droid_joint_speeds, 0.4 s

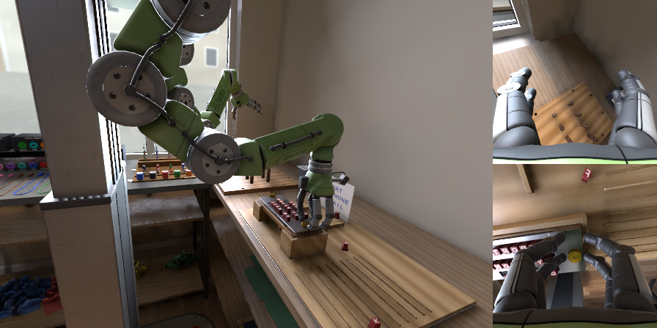R joints -7 -33 71 65 133 130 -123, 425 -154 103, 0 0 -100, -12 -99 0, 28, tips 19 -22 147, 18 22 146, -18 22 147, -18 -22 146. L joints 42 4 35 103 146 109 -106, 499 572 352, 59 52 -62, 78 -57 26, 126, tips 18 74 147, 18 -74 147, -18 -74 147, -18 74 147. Torso joints 763. Base. Camera 26 -619 425, 36 89 -27, 93 -36 5

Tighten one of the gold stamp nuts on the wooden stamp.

[-0.03, -0.04, 0.05, -0.04, 0.05, -0.06, -0.47, 0.78, 0.000, 0.000, 0.000, 0.000, 0.000, 0.000, 0.000, 0.000, 0.000, 0.000, 0.000, 0.000, 0.00, 0.00, 0.00, 0.00, 0.00, 0.00, 0.00, 0.00, 0.000, 0.000, 0.000, 0.000, 0.000, 0.000, 0.000, 0.000, 0.000, 0.000, 0.000, 0.000, 0.000, 0.000, 0.000, 0.000]
